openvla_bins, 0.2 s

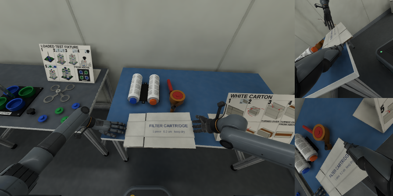R 212 128 668, -90 2 44, 42 31 85, 29, tips 58 103 74, 33 142 97, 6 155 98, -22 147 93. L -240 229 810, 18 62 76, -98 15 10, 28, tips 58 -103 74, 33 -143 96, 6 -153 101, -22 -144 97. Base. Head 0 50. Camera 1523, 0 -64 -77

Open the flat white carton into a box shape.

123 129 130 127 139 119 38 128 128 128 128 128 128 128 126 129 128 127 129 128 128 128 128 128 128 78 128 128 128 128 128 128 128 128 129 128 128 128 128 128 128 128 128
